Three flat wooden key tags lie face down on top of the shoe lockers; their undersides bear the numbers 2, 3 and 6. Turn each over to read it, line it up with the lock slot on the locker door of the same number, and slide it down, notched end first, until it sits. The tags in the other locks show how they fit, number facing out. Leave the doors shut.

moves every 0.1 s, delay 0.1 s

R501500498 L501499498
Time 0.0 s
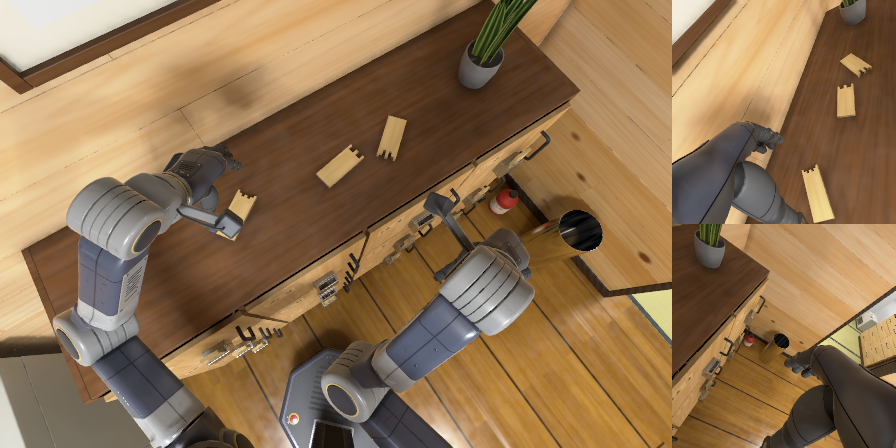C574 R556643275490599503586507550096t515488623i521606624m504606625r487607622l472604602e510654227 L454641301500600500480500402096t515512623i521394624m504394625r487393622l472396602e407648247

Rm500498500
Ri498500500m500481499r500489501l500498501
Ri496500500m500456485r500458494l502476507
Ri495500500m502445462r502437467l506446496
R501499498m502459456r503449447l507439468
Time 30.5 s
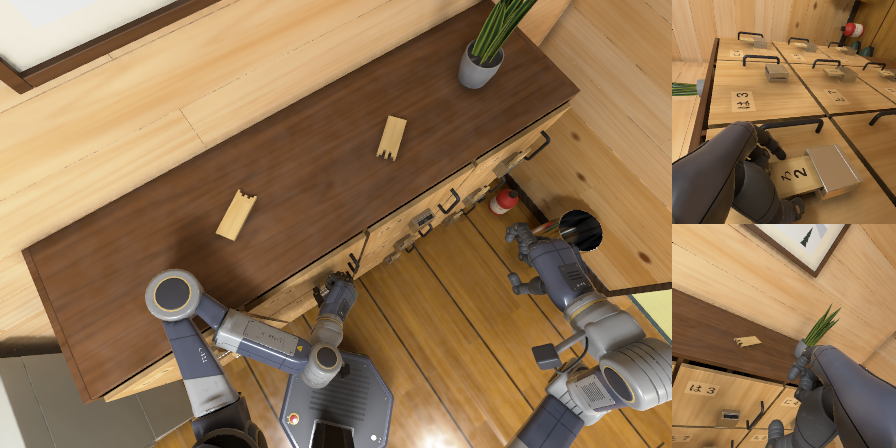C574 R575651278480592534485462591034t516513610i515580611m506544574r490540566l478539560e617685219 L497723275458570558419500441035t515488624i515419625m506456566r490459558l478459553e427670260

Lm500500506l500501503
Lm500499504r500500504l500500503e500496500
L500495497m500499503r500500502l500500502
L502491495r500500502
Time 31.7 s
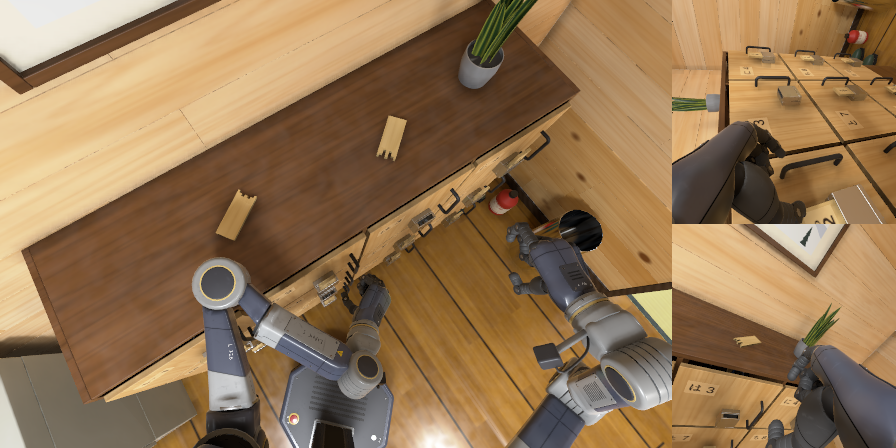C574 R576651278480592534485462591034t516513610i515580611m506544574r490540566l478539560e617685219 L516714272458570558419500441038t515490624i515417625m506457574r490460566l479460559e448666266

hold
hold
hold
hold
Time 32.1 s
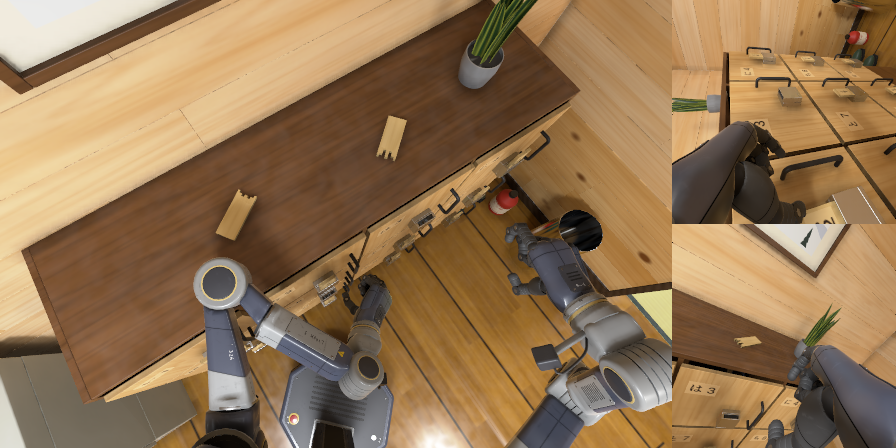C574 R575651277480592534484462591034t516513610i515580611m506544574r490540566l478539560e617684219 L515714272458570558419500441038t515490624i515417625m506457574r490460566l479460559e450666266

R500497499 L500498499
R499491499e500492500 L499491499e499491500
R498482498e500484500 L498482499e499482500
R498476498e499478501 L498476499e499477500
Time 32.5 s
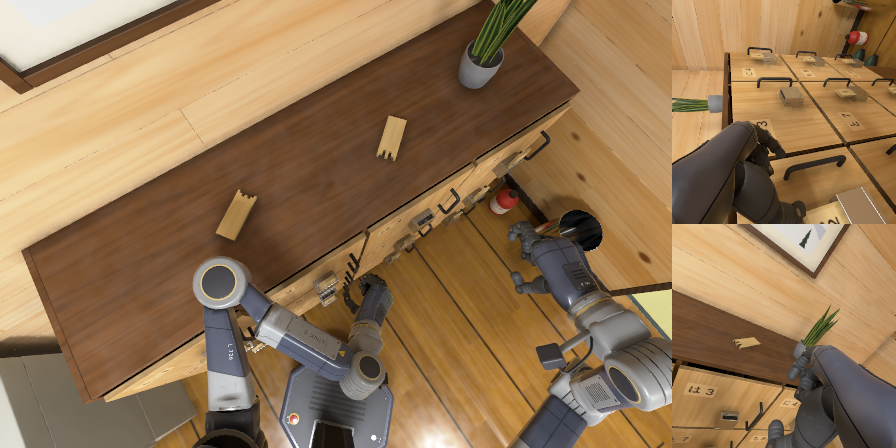C574 R576648278480592534485462591034t516513610i515580611m506544574r490540566l478539560e617683219 L516711272458570558419500441038t515490624i515417625m506457574r490460566l479460559e449665266

R498474498e499475501 L499474498e499477500
R499473499e500474501 L499474499e499476500
R499476499e500477501 L499477499e499477500
R499482499e500483500 L499482499e499481500
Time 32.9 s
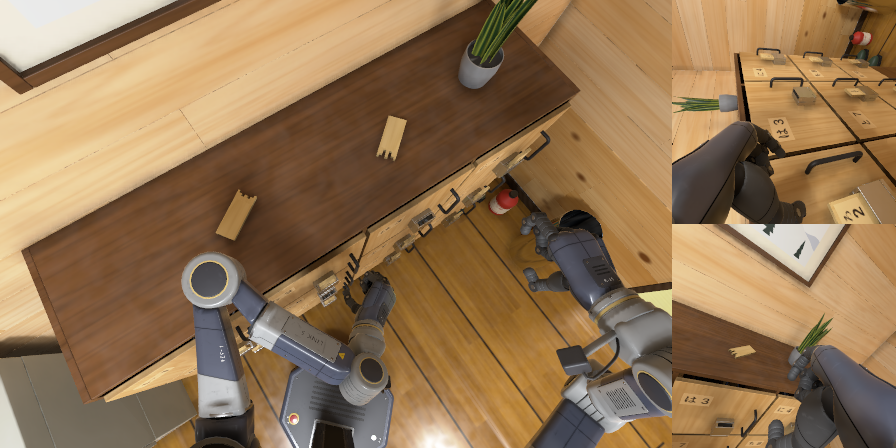C574 R576637277480592534485462591034t516513610i515580611m506544574r490540566l478539560e617672219 L516700272458570558419500441038t515490624i515417625m506457574r490460566l479460559e449654266

R499491499e500492499 L499491499e500489500
hold
hold
hold
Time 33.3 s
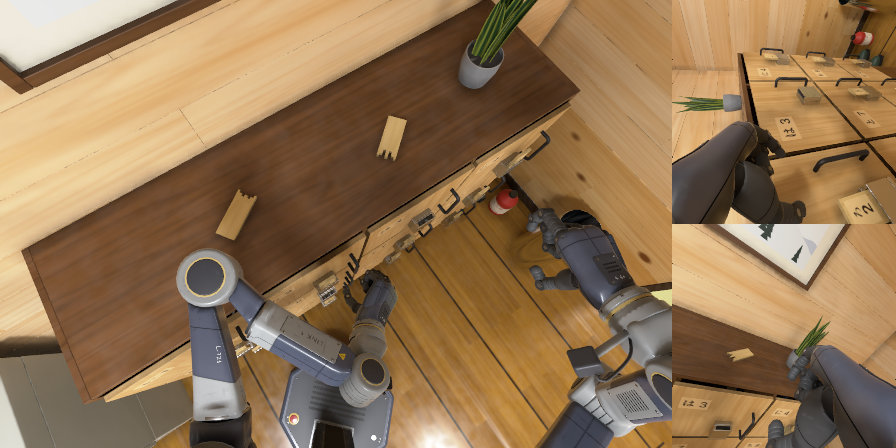C574 R576634277480592534484462591034t516513610i515580611m506544574r490540566l478539560e617667219 L516697272458570558419500441038t515490624i515417625m506457574r490460566l479460559e449649266

L499498499
hold
R494502505500498498500 L498497499501499497500
R488508514500496495500 L497495500502498493500
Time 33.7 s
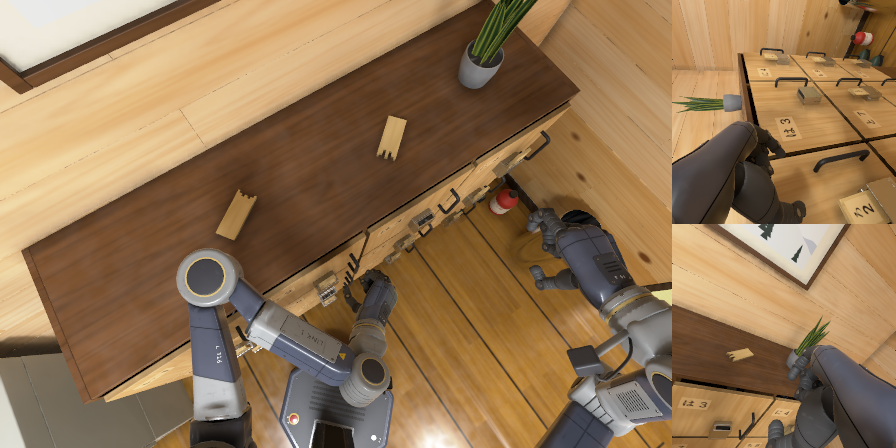C574 R575634278480592534484462591034t516513610i515580611m506544574r490540566l478539560e617667219 L516697272458570558419500441038t515490624i515417625m506457574r490460566l479460559e449649266

R481514526500493492500 L494493501504497489500
R475519536500490489500 L492491502505497485500
R471522541501489487500 L491490503506496483500
R470523542501489487500 L491490503506496483500
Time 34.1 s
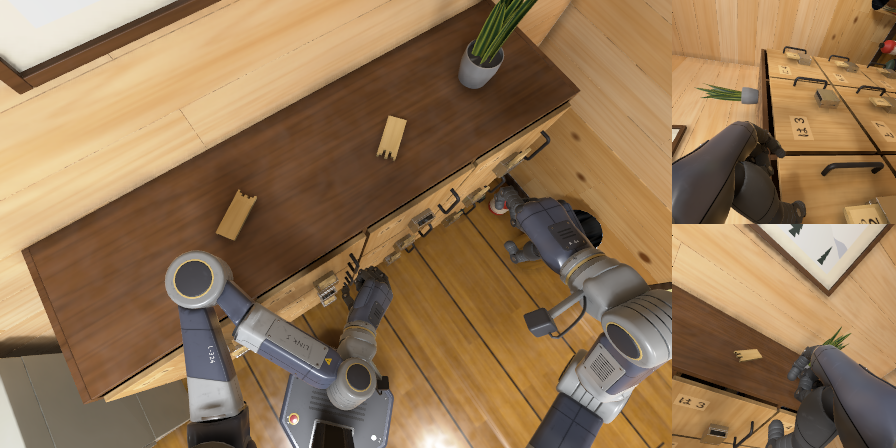C574 R567641291489594532468466588034t516513610i515580611m506544574r490540566l478539560e613668224 L514694273469573561424519438038t515490624i515417625m506457574r490460566l479460559e444650266

R471523541501489487500 L491490502506496483500e482505496
R472522541501489487500 L492489501506495483500e484505497
R473522540501489488500 L493489501506495483500e485509497
R473523540501489488500 L493490502506496483500e484508496
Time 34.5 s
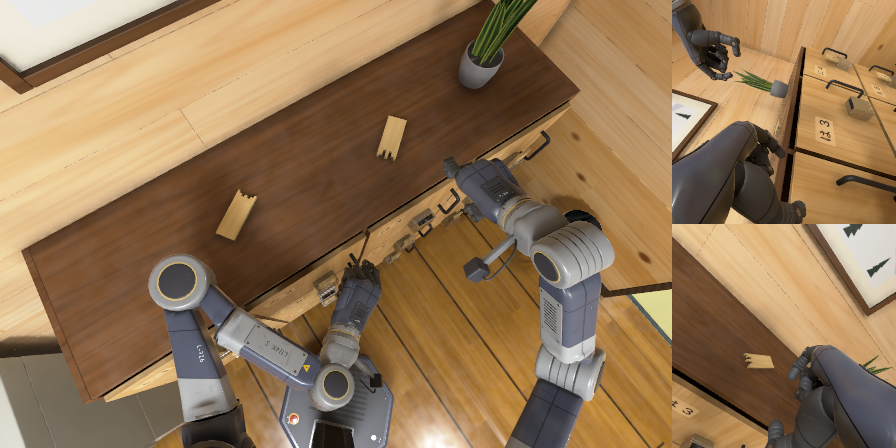C574 R555652310502595532447474581034t516513610i515580611m506544574r490540566l478539560e603667232 L511689274484573566437544436038t515490624i515417625m506457574r490460566l479460559e437653264

R473523541501489487500 L492490503506496483500
R472522541502488487500 L492491502506495483500
R472523541502488487500 L493491501506495483500
R473523541501489487500 L494490502506496483500
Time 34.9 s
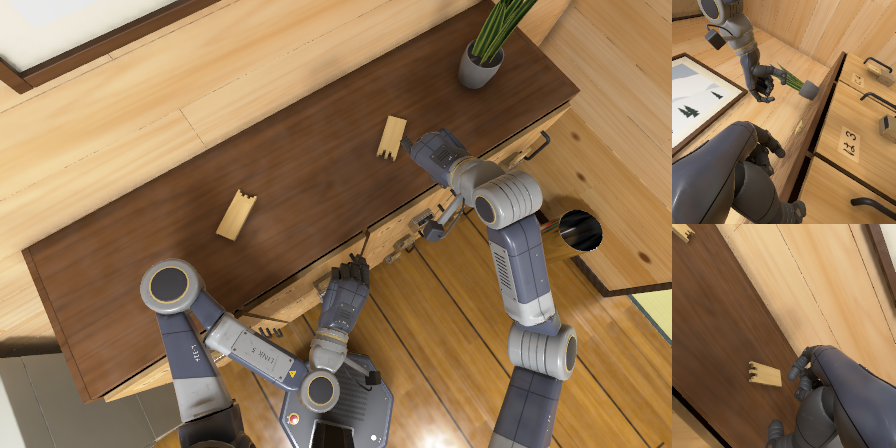C574 R543662328515593534430485570034t516513610i515580611m506544574r490540566l478539560e591663240 L508685276498569572455564438038t515490624i515417625m506457574r490460566l479460559e431658262

R475522537501490489500 L493491502506496484500
R478522532501491490500 L493491502505496485500e491505497
R483522525502492492500 L495491501504497486500e492504497
R490520514502495495500 L496491502504497488500
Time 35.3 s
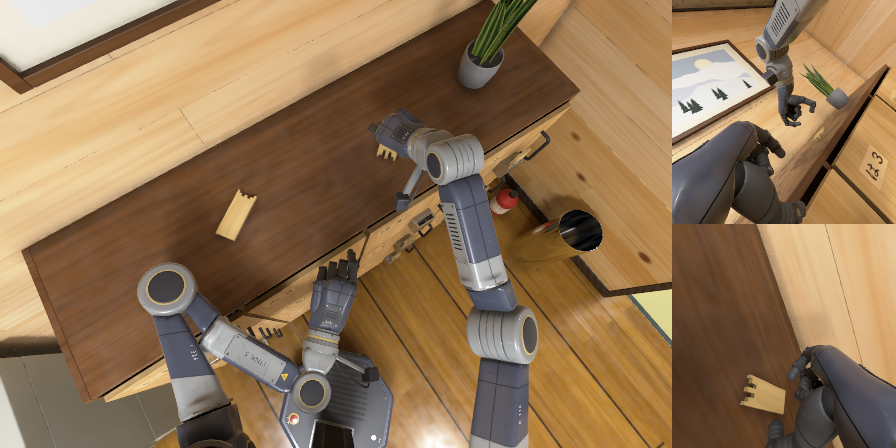C574 R532673344525590537419498558034t516513610i515580611m506544574r490540566l478539560e571656245 L506681278510562578476578442038t515490624i515417625m506457574r490460566l479460559e427662261

R497516505 L497493501503498491500
hold
R502501498
hold
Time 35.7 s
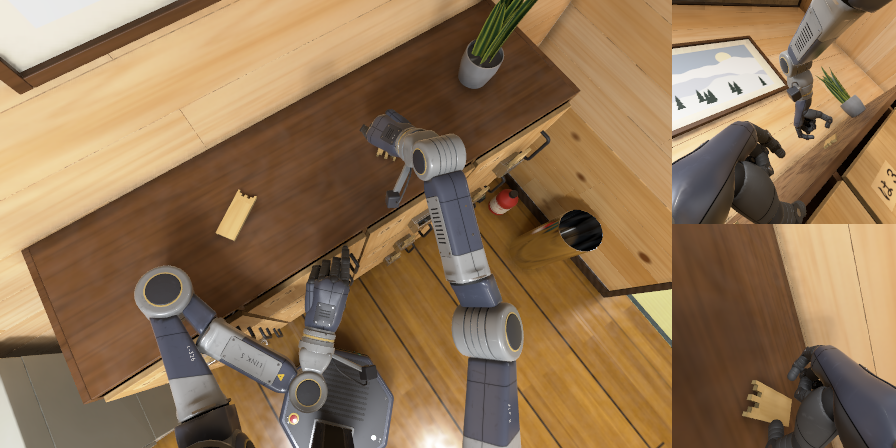C574 R531678347526588539417500556034t516513610i515580611m506544574r490540566l478539560e565656246 L504679279515558580486582444038t515490624i515417625m506457574r490460566l479460559e425664260

hold
R500499497 L500499499
hold
R501504497
R502510497
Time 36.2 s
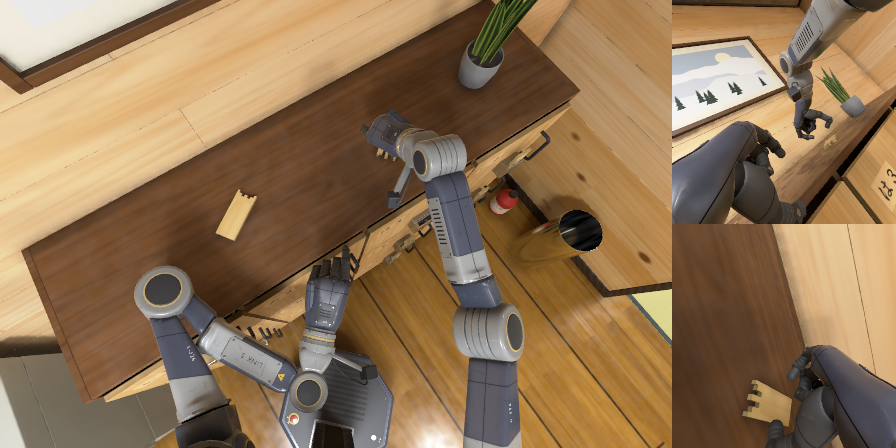C574 R531678347526588539417500556034t516513610i515580611m506544574r490540566l478539560e565656246 L504678279514558580486582444038t515490624i515417625m506457574r490460566l479460559e425664260

R503515497
R503519497500501500500
R502518497
R501514498
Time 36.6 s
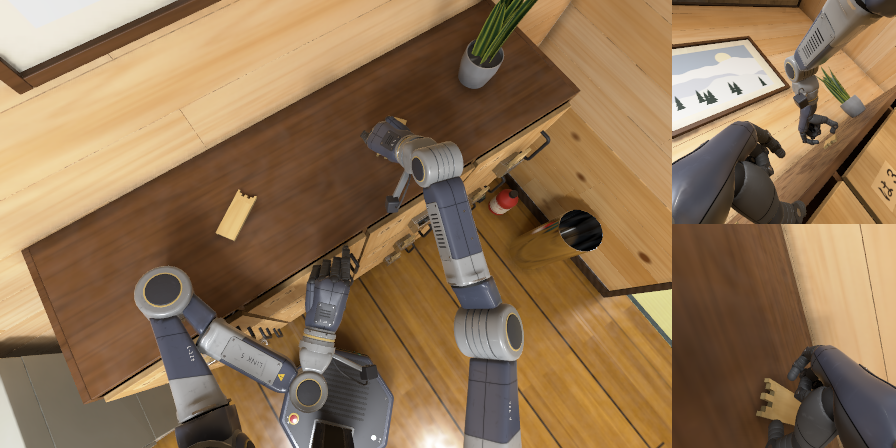C574 R531685347527588539418500557034t516513610i515580611m506544574r490540566l478539560e567661246 L504678279514558580486582444038t515490624i515417625m506457574r490460566l479460559e425664260

R500508498
R500505497
hold
hold
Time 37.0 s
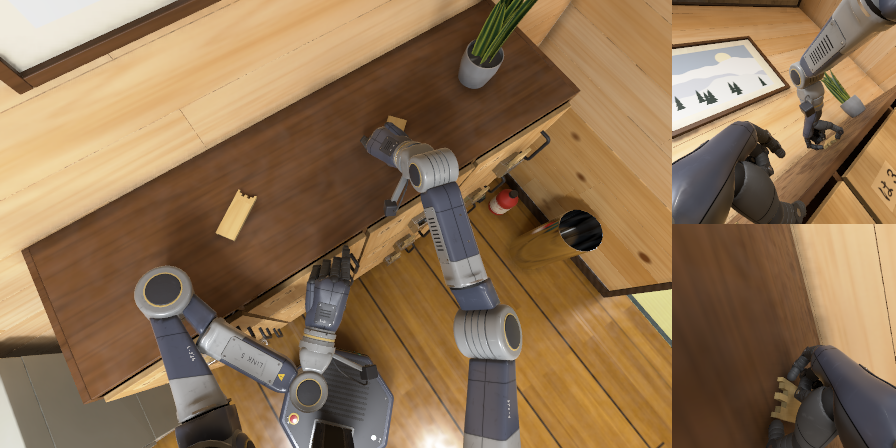C574 R531689347527588539418500557034t515513610i515580611m506544574r490540566l478539560e568664245 L504678279514558580486582444038t515490624i515417625m506457574r490460566l479460559e425664260

hold
Rt501505497i501495497
hold
hold
Rt500499500i500501500
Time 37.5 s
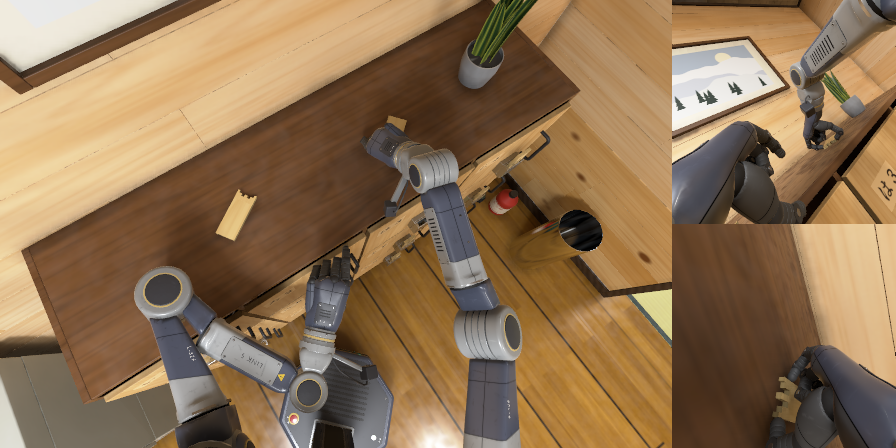C574 R531690347527588539418500557029t515517607i516577608m506544574r490540566l478539560e568664245 L504678279514558580486582444038t515490624i515417625m506457574r490460566l479460559e425664260

Rt500501501i500499500m500500499r500500499l501500499
Rt500504500i500497499m500500497r500500497l501500497
hold
Rt501506498i501494498m500500497r500500497l501500497
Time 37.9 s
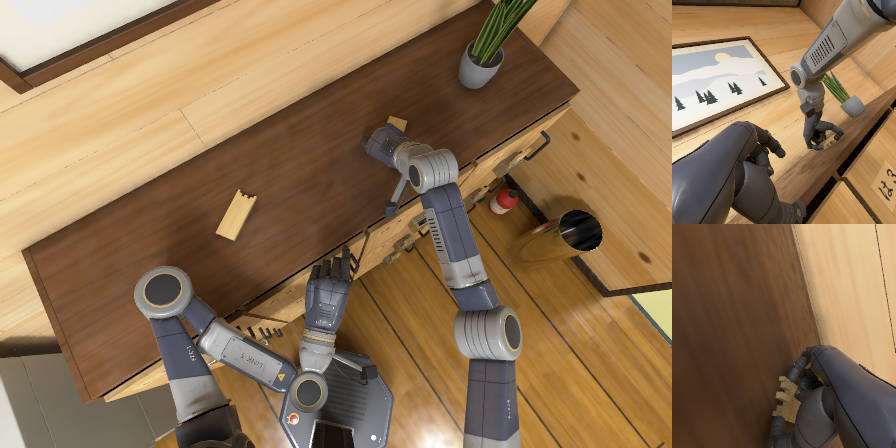C574 R531690347527588539418500557028t515517607i516577608m506544572r490540564l479539558e568664245 L504678279514558580486582444038t515490624i515417625m506457574r490460566l479460559e425664260

Rm500500497r500500497l501500497
Rm500500497
Rm500500497r500500497l500500498
Rm500500497r500501497l500500498
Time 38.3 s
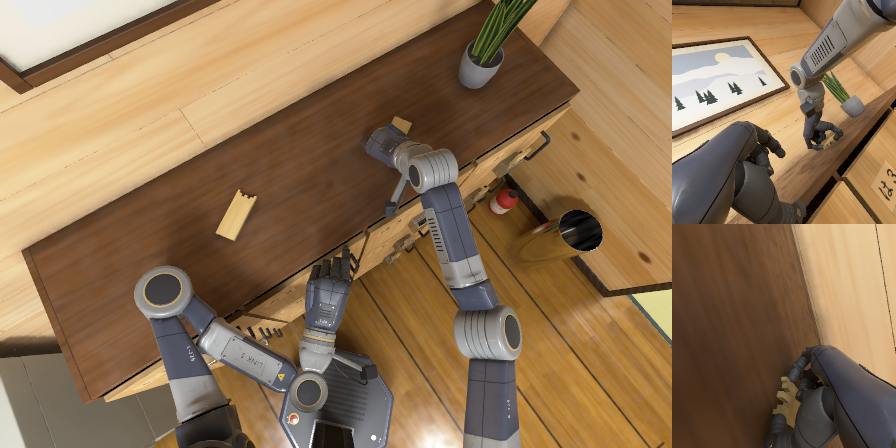C574 R531690347527588539418500557026t516519606i516576607m506544568r490540560l479539554e568664245 L504678279514558580486582444038t515490624i515417625m506457574r490460566l479460559e425664260

R501499498
R502499497m500500497r500501498l500501498
hold
hold
Rm500501498r499501499l500501499
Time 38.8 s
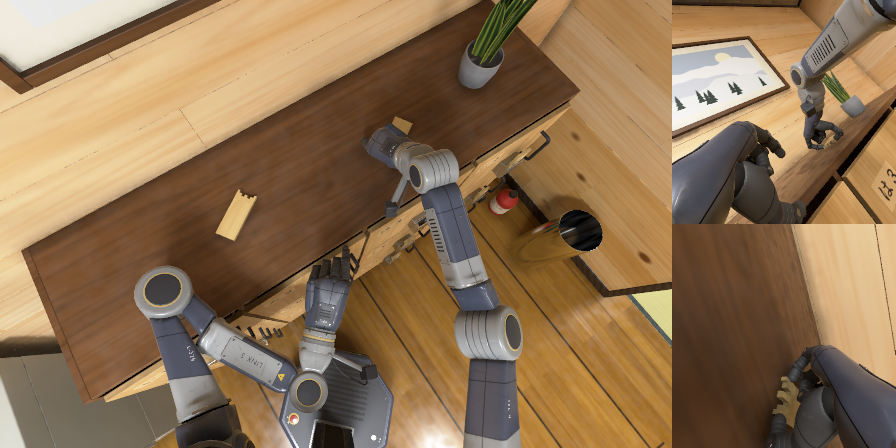C574 R532690347527588539418500557026t516519606i516576607m506544565r490541558l479540552e569665245 L504678279514558580486582444038t515490624i515417625m506457574r490460566l479460559e425664260

hold
hold
R501497498r500501499l500501499
R501495497
R500494493500504500500
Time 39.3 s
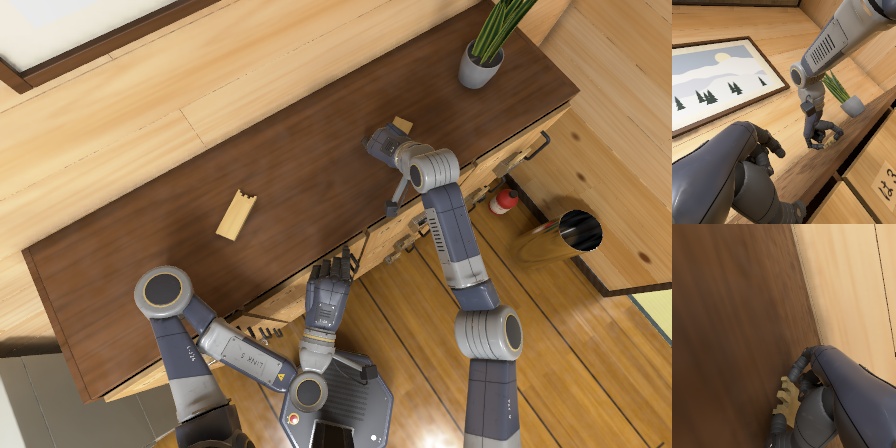C574 R532689347527588539418500557026t516519606i516576607m506545563r490542556l478542551e569664245 L504678279514558580486582444038t515490624i515417625m506457574r490460566l479460559e425664260

R499494488500509500500e508500499
R498496483500512500500
R498498481500514500500
R498501481500515500500
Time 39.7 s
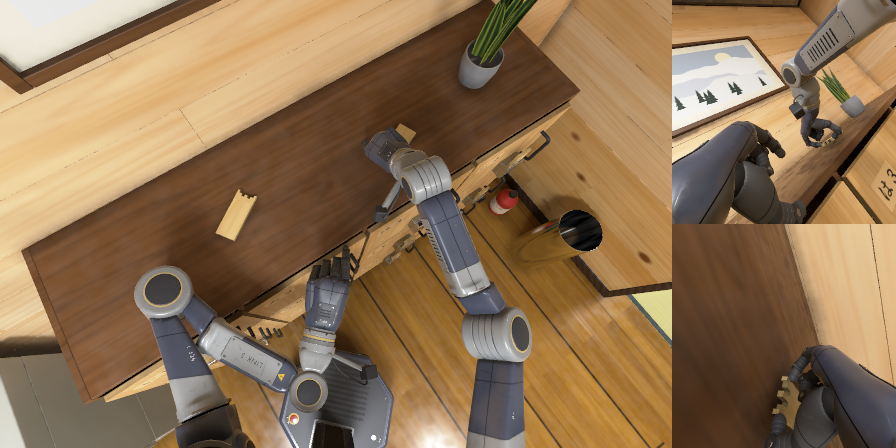C574 R531687341532588534427500568026t516519606i516576607m506545563r490542556l478542551e572665245 L504678279514558580486582444038t515490624i515417625m506457574r490460566l479460559e425664260

R498502481500514500500
R499502487500509500500
R500503494499504500500
R500503498
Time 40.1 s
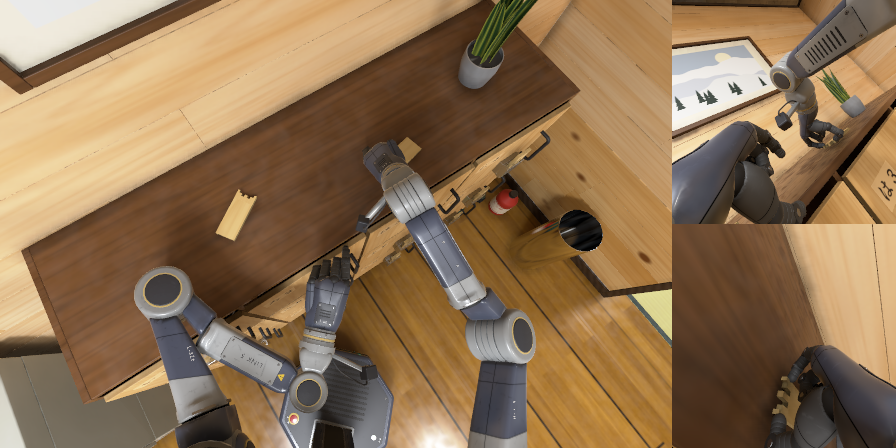C574 R531689335537588529439500579026t516519606i516576607m506545563r490542556l478542551e575668244 L504678279514558580486582444038t515490624i515417625m506457574r490460566l479460559e425664260

hold
hold
hold
Rt500502500i501497500
Rt500501500i500499500
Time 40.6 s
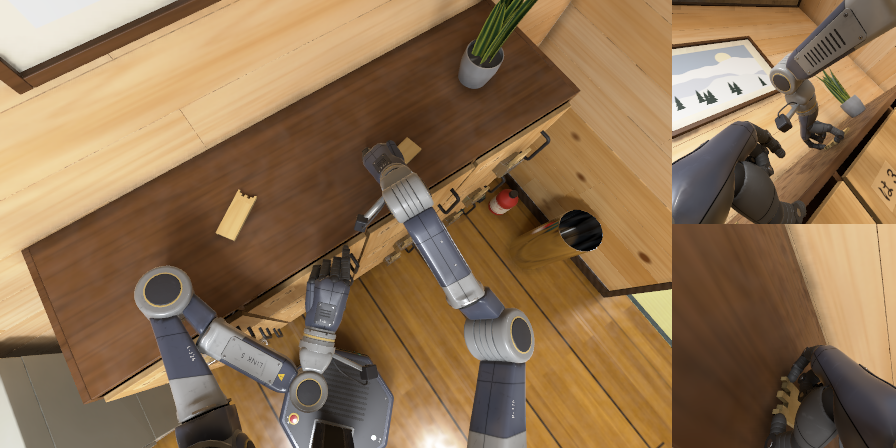C574 R531689335537589528439500580026t516519606i516576607m506545563r490542556l478542551e575668244 L504678279514558580486582444038t515490624i515417625m506457574r490460566l479460559e425664260

R501499498t499499500i500501500
Rt499497500i499503500
Rt499496502i499504502
Rt500496503i499503503m500499502r500499502l500499501
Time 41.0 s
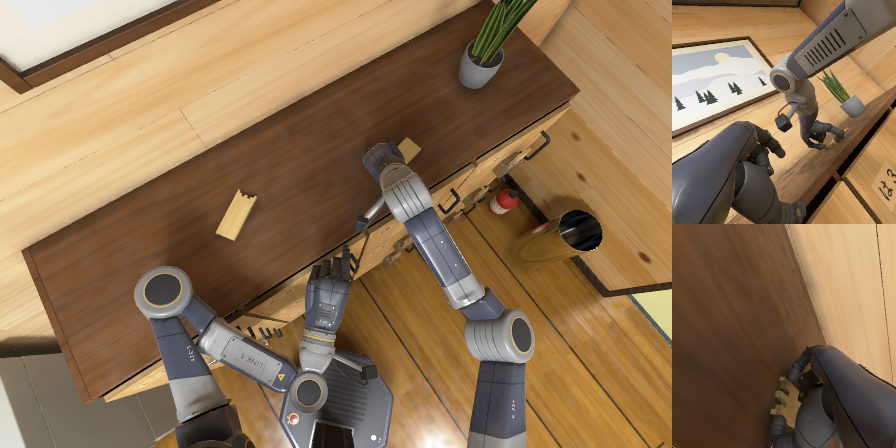C574 R531689335537588528439500580029t515517607i516578608m506545563r490542556l478542551e575668244 L504678279514558580486582444038t515490624i515417625m506457574r490460566l479460559e425664260

Rm500499506r500499504l500498504
Rl501497504
R500498498t500499500m500500506r500499506l501499505
R501494498m500500506
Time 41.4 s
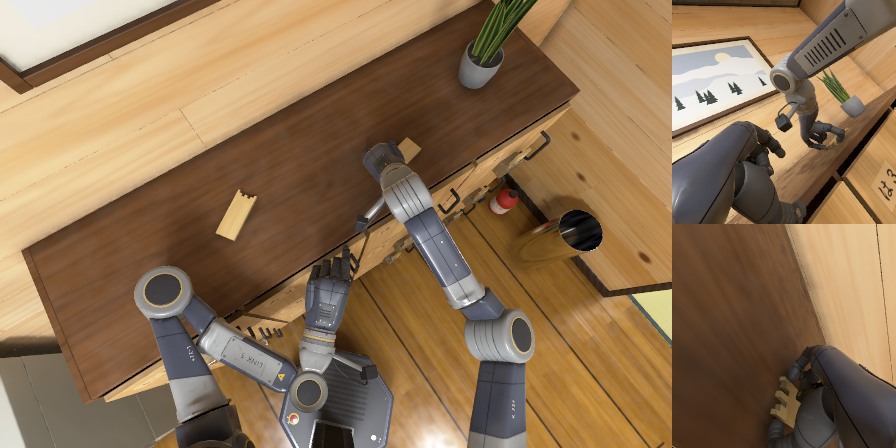C574 R531689335537589528439500580033t516514609i515580611m506544568r490541560l478539554e575668244 L504678279514558580486582444038t515490624i515417625m506457574r490460566l479460559e425664260

R502489500501498500500r500499505l500500502
R506484505501493500500r500500502l500500502
R510482510500489500500m500500501r500500502
R513483514500485500500l501500502
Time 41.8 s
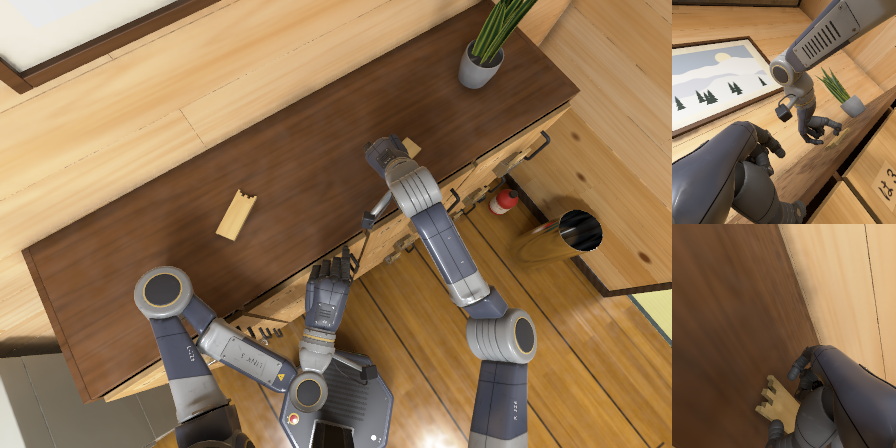C574 R532684337535588531434500575034t516513609i515580611m506544574r490540565l478539558e575666244 L504678279514558580486582444038t515490624i515417625m506457574r490460566l479460559e425664260

R513487514500484500500
R511490511500487500500
R507493507501492500500
R503496502501496500500
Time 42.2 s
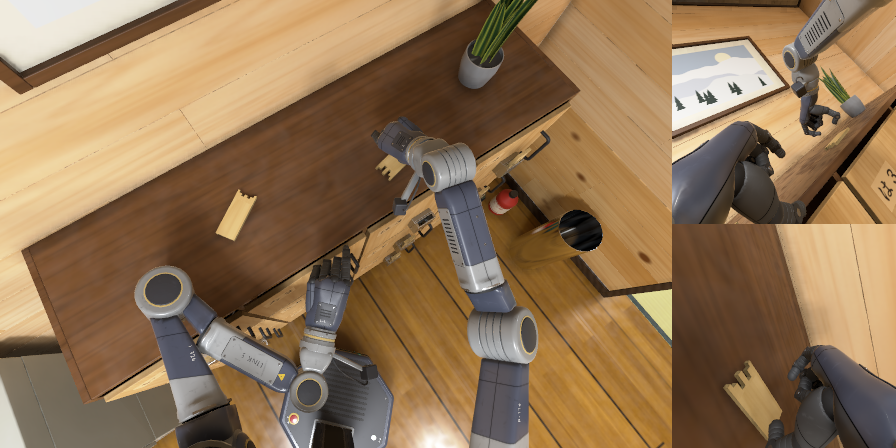C574 R537679344528588537420501560034t516513609i515580611m506544574r490540566l479539559e573660245 L505678279514558580486582444038t515490624i515417625m506457574r490460566l479460559e425664260

hold
hold
hold
R502505497500504500500
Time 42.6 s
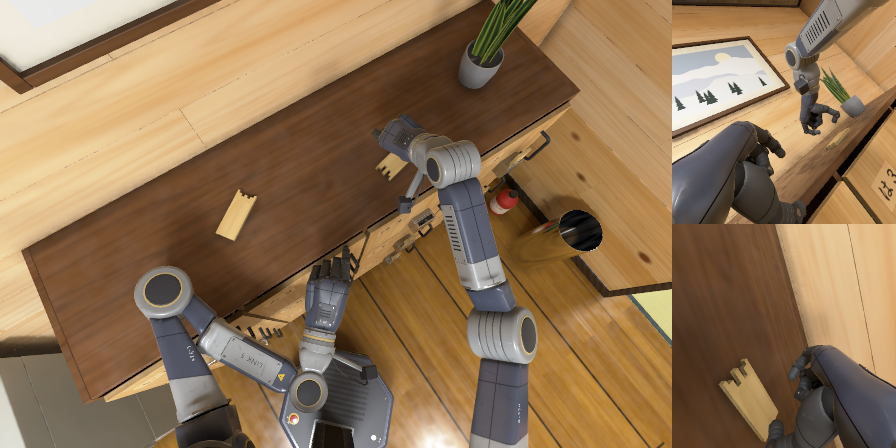C574 R537678345528588538419500558034t516513609i515580611m506544574r490540566l479539559e572659245 L504678279514558580486582444038t515490624i515417625m506457574r490460566l479460559e425664260

R503511497500507500500
R504517497500510500500
R504520496500511501500e505510499
R503517496500507500500
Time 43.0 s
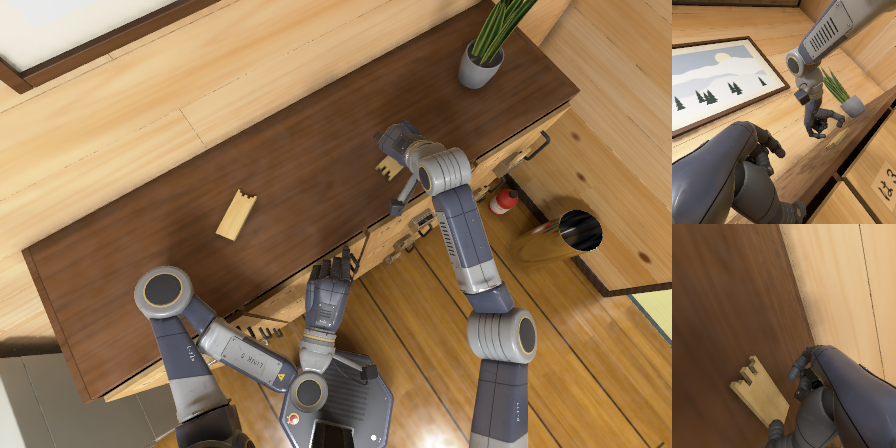C574 R538684344532588534426500567034t516513609i515580611m506544574r490540566l479539559e574663245 L504678279514558580486582444038t515490624i515417625m506457574r490460566l479460559e425664260

R502513497
R500508498
R500505498
R500502498
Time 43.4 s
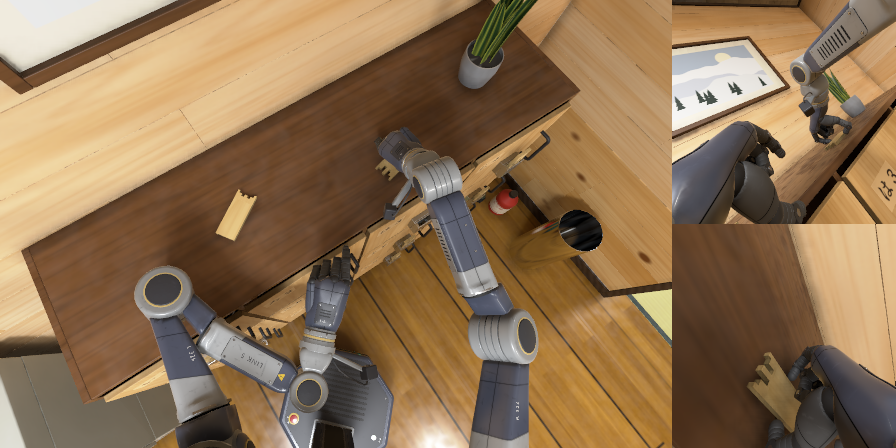C574 R539689344533588533429500570034t515513609i515580610m506544574r490540566l479539559e575666244 L504678279514558580486582444038t515490624i515417625m506457574r490460566l479460559e425664260

hold
hold
Rt501506497i501495497
hold
hold
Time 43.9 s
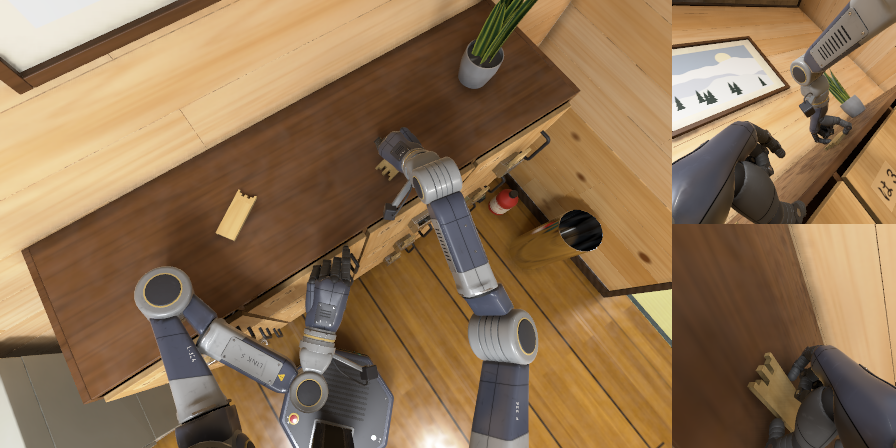C574 R539690344533588533429500570030t516516608i516578609m506544574r490540566l479539559e575666244 L504678279514558580486582444038t515490624i515417625m506457574r490460566l479460559e425664260

R500500498500500500500t501505500i501495500
Rt500501500i500498500
Rt500503499i501496499m500500498r500500498l500500498
Rt500504499i501495498m500500497r500500497
Rt500505499m500500497l501500497
Rm500500497r500500497
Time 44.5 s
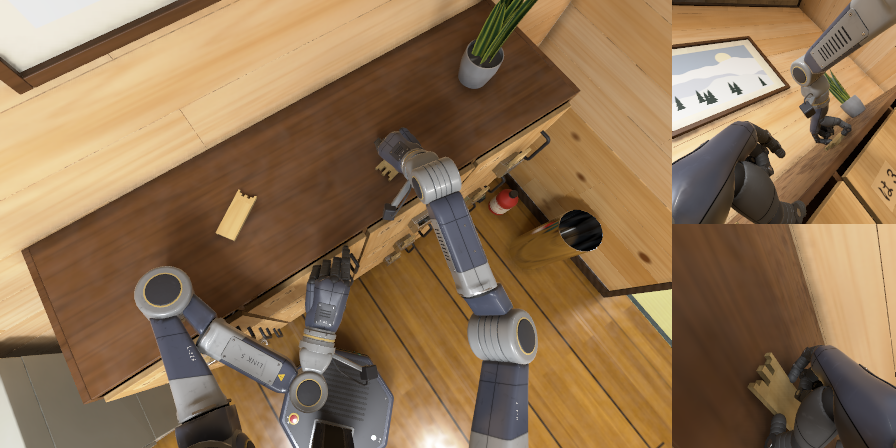C574 R538690344533588533429500570025t516519606i516575607m506544572r490540564l479539558e575666244 L504678279514558580486582444038t515490624i515417625m506457574r490460566l479460559e425664260

R501499498m500500497r500500497l501501498
Rm500500497l500500498
R501498498m500500497r500500497l500500498 L499498500500501498500
R501495498 L497495504498504496500
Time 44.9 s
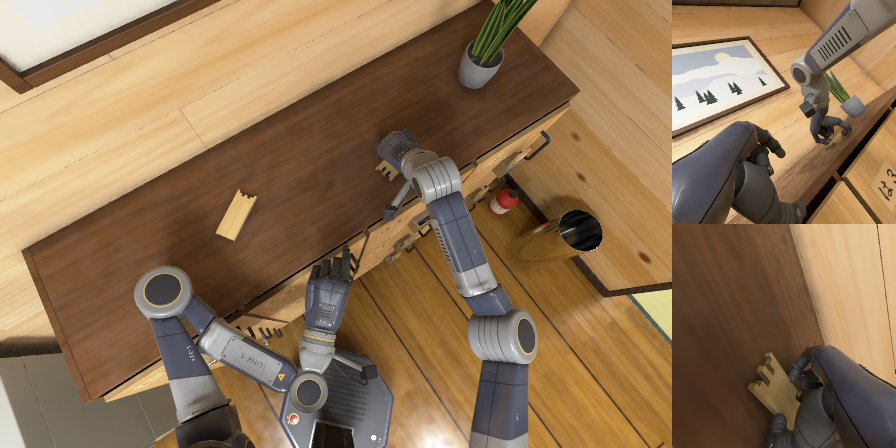C574 R539690344533588533429500570025t516519606i516575607m506544568r490540561l479540555e575666244 L504678279515558580486582444038t515490624i515417625m506457574r490460566l479460559e425664260

R500486498500500501500m500500497r500501497l500501498 L495491509496508493500
R499474497500500502500 L492487514495511490500
R497466495500499506500m500500497l500501498 L490485515495513489500
R495465491499498512500m500501498r499501498 L489485516494514488500e449487448
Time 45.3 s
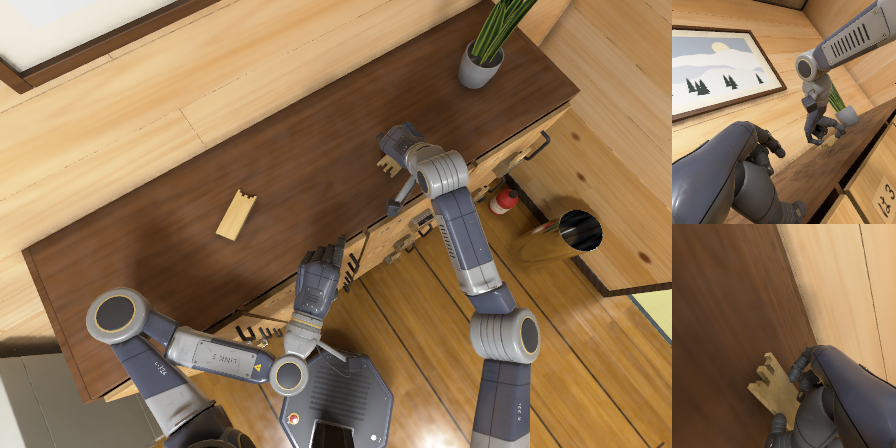C574 R538682343531589533429498570025t516519606i517575607m506544565r490541558l479541552e575663244 L502674284531560574488580441038t515490624i515417625m506457574r490460566l479460559e409661250

R495471490497498517500 L491485517494514488500
R496480490497498519500 L492485517494514488500
R497487490498498519500r500502499l500501499 L492485518494515488500
R497490490497497519500 L491485518494515488500
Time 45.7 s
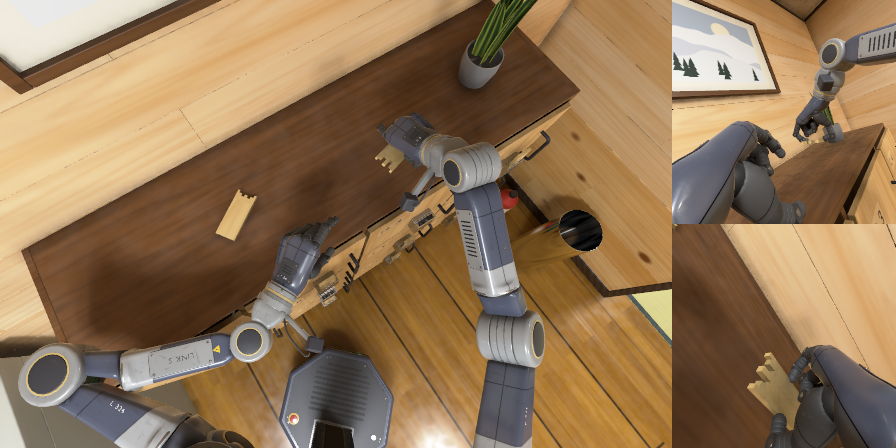C574 R535671340506595530429483568026t516519606i517575607m506545563r490541556l478541551e577661244 L499668291556558560489576436038t515490624i515417625m506457574r490460566l479460559e392657228

R495490490497497519500 L491485518494514488500
R494489489498498519500 L491485518494513488500
R494490489498498519500e507512497 L491485517494513488500
R496490490497498519500 L491486517494514488500
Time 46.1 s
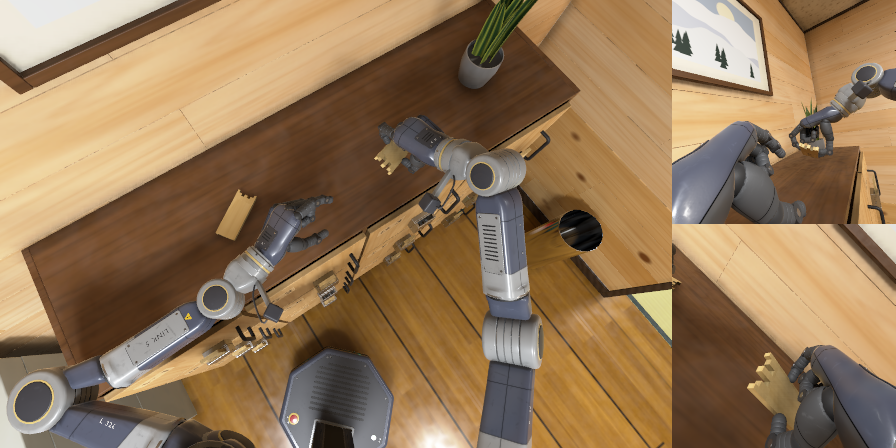C574 R531667335478594526434466567026t516519606i517575607m506545563r490543556l478542550e580666243 L495662299576550541489572432038t515490624i515417625m506457574r490460566l479460559e388660219

R496490489497497519500 L492486517494514488500
R495490489497497519500 L493486517494513488500
R495491490497498519500 L493486517494513488500
R495491490498498519500 L493486518494514488500
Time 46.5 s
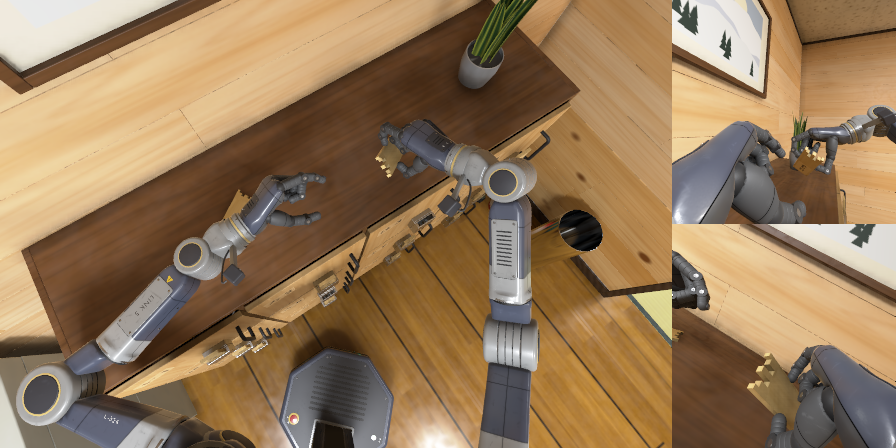C574 R527662331451585520443451566026t516519606i517575607m506545563r490543556l478542550e582672241 L492655307591538519487568428038t515490624i515417625m506457574r490460566l479460559e389662222

R494491489498497519500 L493487518494514488500
R494491489497497519500 L494487517494513488500
R494491489497497519500 L496487516494513489500
R494491490498498519500 L498487516494513489500
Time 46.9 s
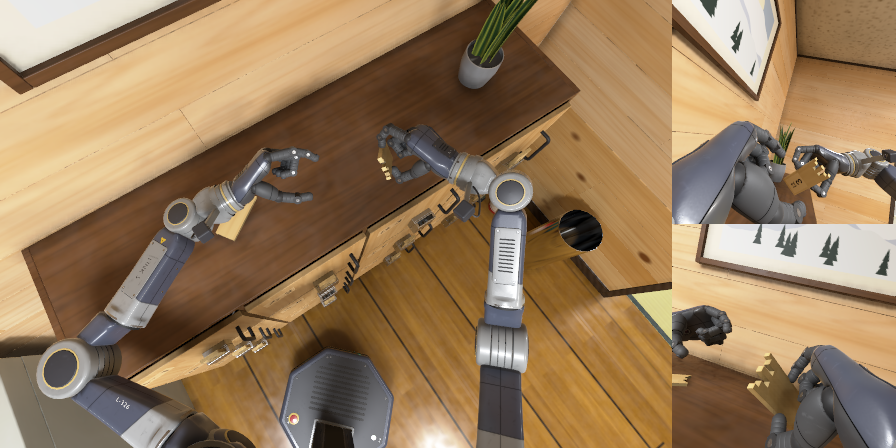C574 R524658327428568514456440567026t516519606i517575607m506545563r490543556l478542550e581680240 L488649314598521497484564425038t515490624i515417625m506457574r490460566l479460559e393663230

R494492489498498519500 L504489512495511490500
R493492489497497519500e492518494 L514493505497507493500
R493491489497497519500e491517494 L515497500498504497500
R493491489498497519500e488517494 L508498498
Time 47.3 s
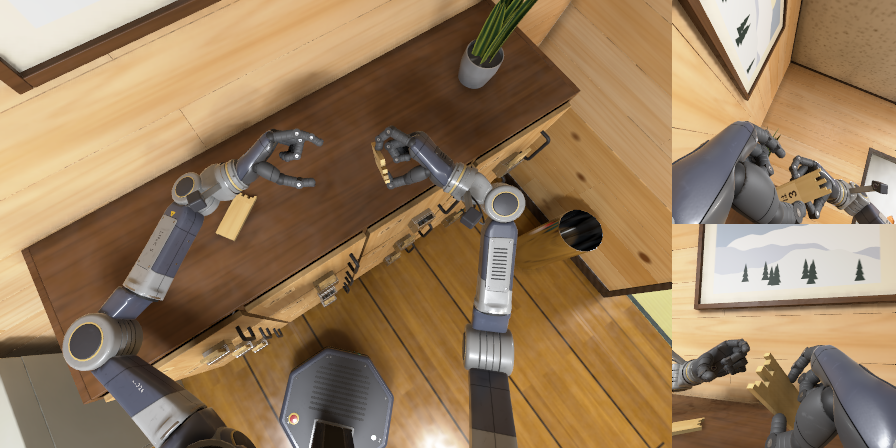C574 R520654323411545508472433569026t516519606i517575607m506545563r490543556l478542550e578689237 L491645319598508481480561424038t515490624i515417625m506457574r490460566l479460559e400665240

R493492489498497519500t502505499i500496500 L502499497
R492492489498498519500
R492492489497498519500
R492492489497497519500
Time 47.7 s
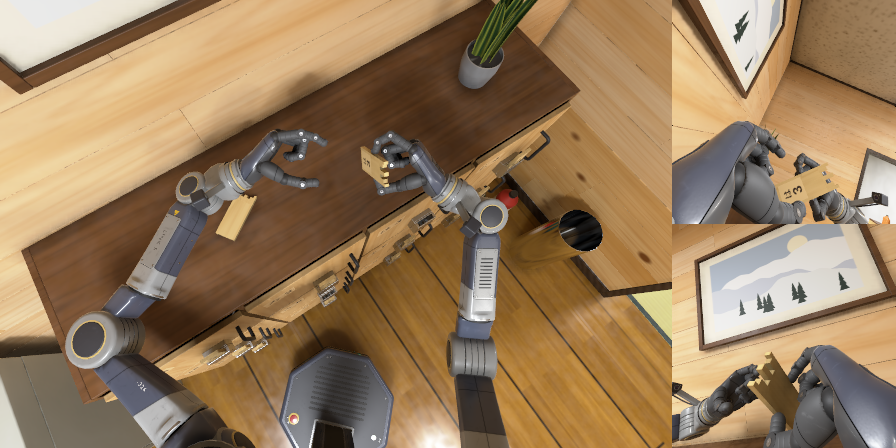C574 R516649319402518504490430571026t517519606i516575608m506545563r490543556l478542550e572698233 L492645319598508481480561423038t515490624i515417625m506457574r490460566l479460559e401665241

R492492490498497519500
R492493490498498519500
R492492489498498519500
R491492489498497519500
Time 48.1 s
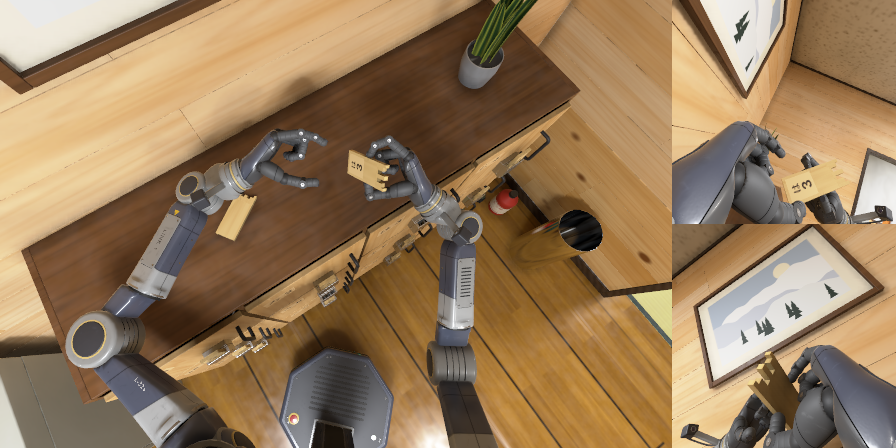C574 R512645315401489500507433574026t518520606i516575608m506545563r490543556l478542550e563705229 L492645319598508481480561423038t515490624i515417625m506457574r490460566l479460559e401665241

R492493490498497517500
R494494492498498513500
R497496494499499508500
Rt499504499
